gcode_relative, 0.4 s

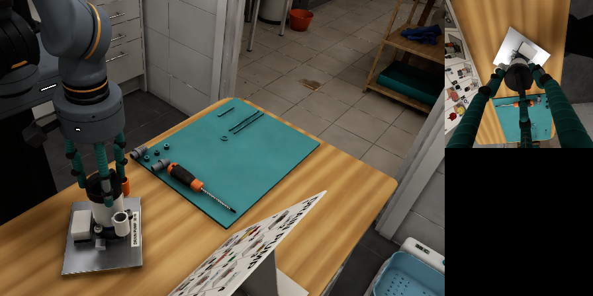R 433 51 156, 0 0 -100, -80 -59 0, 64. Base. Camera 880 -180 672, -47 60 -65, 74 67 8

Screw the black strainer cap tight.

G91 G1 X-0.9 Y-0.8 Z-0.9 A0.2 B0.1 C-24.4 S56.9
